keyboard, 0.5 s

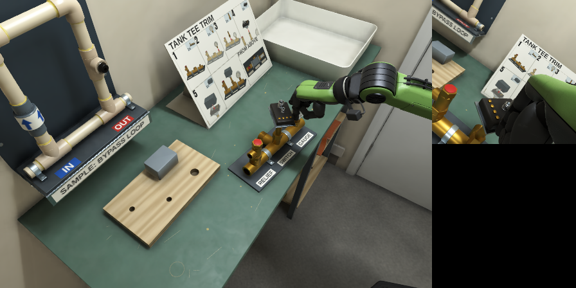R 209 601 596, -17 98 12, -80 -21 57, 0, tips 21 44 80, 17 48 124, 6 44 74, -10 40 66. Base. Camera 773, -1 77 64, 100 1 0

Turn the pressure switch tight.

> a59 f1 w2 q3 index 1 1 0
